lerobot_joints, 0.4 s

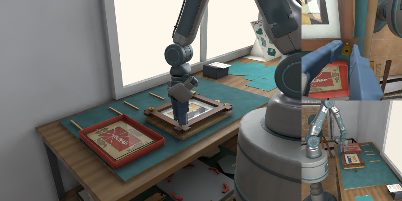R joints -34 23 136 7 25 -59, 316 205 87, -9 1 -100, -99 8 9, 23. Torso joints 227. Base. Camera -416 672 557, 83 -39 -40, -45 -89 -6
{"j1.pos": -33.6, "j2.pos": 23.2, "j3.pos": 135.9, "j4.pos": 7.4, "j5.pos": 24.9, "j6.pos": -58.5, "grip.pos": 25, "t1.pos": 227.4, "forward.pos": 0.0, "left.pos": 0.0, "turn_left.pos": 0.0}

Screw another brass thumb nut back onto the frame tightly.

{"j1.pos": -33.4, "j2.pos": 24.3, "j3.pos": 136.3, "j4.pos": 7.2, "j5.pos": 23.6, "j6.pos": -58.5, "grip.pos": 18, "t1.pos": 227.4, "forward.pos": 0.0, "left.pos": 0.0, "turn_left.pos": 0.0}
